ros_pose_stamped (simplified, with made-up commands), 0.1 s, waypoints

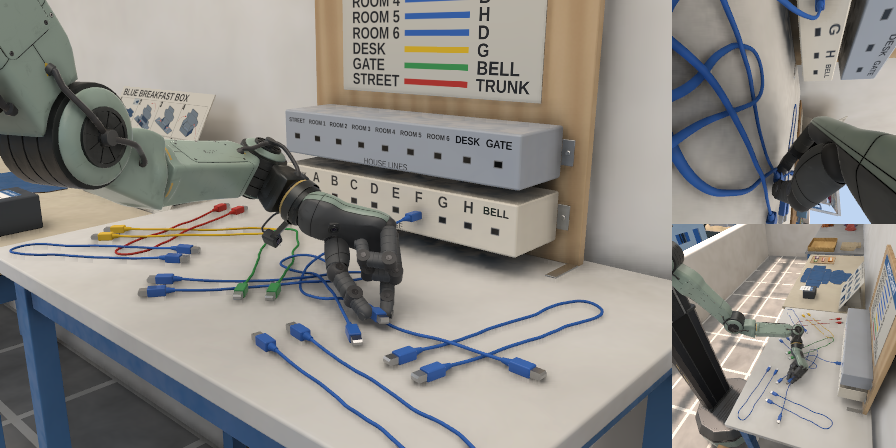R 601 59 20, -26 -72 -64, 92 -40 7, 2, tips 17 39 149, 23 67 151, 8 53 78, -13 50 69. Base. Camera 96 -609 366, 53 80 -27, 83 -56 -2
pose: {position: {x: 0.6008, y: 0.0589, z: 0.0203}, orientation: {x: 0.765, y: 0.484, z: -0.335, w: 0.259}}
gripper: {position: 0.0016}
thumb: {thumb_x: 0.0174, thumb_y: 0.0391, thumb_z: 0.1486}
index: {index_x: 0.0226, index_y: 0.0668, index_z: 0.1515}
middle: {middle_x: 0.0079, middle_y: 0.0529, middle_z: 0.0780}
ring: {ring_x: -0.0132, ring_y: 0.0498, ring_z: 0.0693}
base: {forward: 0.0000, left: 0.0000, turn_left: 0.000}

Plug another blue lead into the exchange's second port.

pose: {position: {x: 0.6019, y: 0.0590, z: 0.0563}, orientation: {x: 0.765, y: 0.487, z: -0.335, w: 0.257}}
gripper: {position: 0.0000}
thumb: {thumb_x: 0.0205, thumb_y: 0.0479, thumb_z: 0.1467}
index: {index_x: 0.0237, index_y: 0.0526, index_z: 0.1474}
middle: {middle_x: 0.0079, middle_y: 0.0539, middle_z: 0.0760}
ring: {ring_x: -0.0143, ring_y: 0.0522, ring_z: 0.0675}
base: {forward: 0.0002, left: 0.0000, turn_left: 0.000}
